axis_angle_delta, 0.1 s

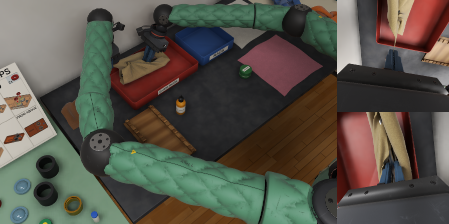R 979 105 39, 3 44 -90, 100 4 6, 11. L 967 285 130, 0 -1 -100, -100 0 0, 1. Base. Camera 106 683 1091, 46 -37 -81, -62 -78 0

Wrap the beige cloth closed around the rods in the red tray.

right position: 0.1 -0.3 -0.2; rotation: -0.99 -0.04 0.10 0.7; gripper: 0.6
left position: 0.0 0.3 0.3; rotation: 0.90 -0.25 0.37 0.4; gripper: 0.3
base: 0.0 0.0 0.0
